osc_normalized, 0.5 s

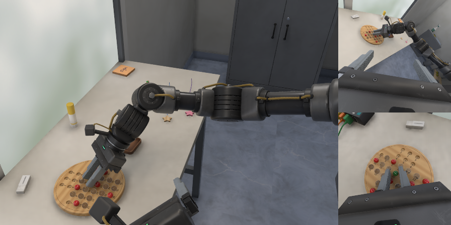R 748 -83 36, 46 49 -74, 73 -68 0, 23. L 480 134 289, 39 -81 -45, -70 -57 42, 110. Camera 347 444 717, 24 -77 -58, -95 -30 0

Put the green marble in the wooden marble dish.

[0.004, 0.001, -0.022, 0.000, 0.000, 0.000, 0.63, 0.000, 0.000, 0.000, 0.000, 0.000, 0.000, -1.00]
